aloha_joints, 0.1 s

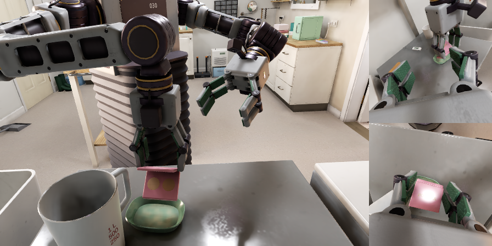R joints 71 62 -69 99 -98 95 -90, 573 -348 118, -1 0 -100, 81 58 -1, 71. L joints 73 14 -76 76 -74 41 -41, 631 -221 194, 9 -88 -47, -100 -9 -1, 90. Torso joints 352. Camera 897 -593 393, -64 62 -44, 71 70 -5
[1.272, 0.245, -1.326, 1.331, -1.286, 0.712, -0.710, 0.80, 1.233, 1.074, -1.207, 1.729, -1.715, 1.666, -1.573, 0.63, 0.352]

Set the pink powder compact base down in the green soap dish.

[1.273, 0.245, -1.326, 1.331, -1.286, 0.712, -0.710, 0.80, 1.223, 1.088, -1.218, 1.753, -1.750, 1.651, -1.562, 0.55, 0.352]
